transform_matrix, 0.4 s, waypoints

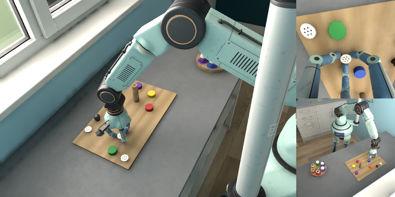R 319 458 24, 1 1 -100, 99 12 1, 30, tips 0 -23 147, 20 11 147, -20 12 146. Base. Camera -308 482 854, 68 -16 -72, -29 -96 -6
matrix: -0.119 0.993 0.008 0.319 0.993 0.119 0.010 0.458 0.009 0.009 -1.000 0.024; gripper: 0.030; thumb: 0.000 -0.023 0.147; index: 0.020 0.011 0.147; middle: -0.020 0.012 0.146
base: 0.000 0.000 0.000

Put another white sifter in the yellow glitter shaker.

matrix: -0.120 0.993 0.008 0.319 0.993 0.119 0.010 0.458 0.009 0.009 -1.000 0.023; gripper: 0.010; thumb: 0.000 -0.018 0.145; index: 0.014 0.008 0.145; middle: -0.015 0.009 0.145
